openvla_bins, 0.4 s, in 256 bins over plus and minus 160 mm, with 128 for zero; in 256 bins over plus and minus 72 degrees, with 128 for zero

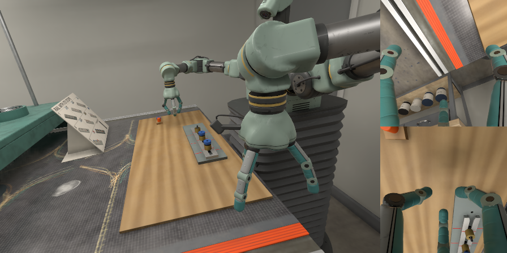R -93 -82 1166, 12 93 36, 94 1 -34, 45, tips 0 -30 146, 27 15 146, -26 15 146. L 148 108 395, 11 93 36, -18 -34 92, 142, tips 0 82 147, 71 -41 147, -71 -41 147. Base. Camera 436, -12 -93 -36

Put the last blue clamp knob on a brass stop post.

86 119 187 122 85 111 80 128 128 128 128 128 128 128 128 128 128 128 128 128 128 128 255 128 128 128 128 128 128 128 128 128 128 128 128
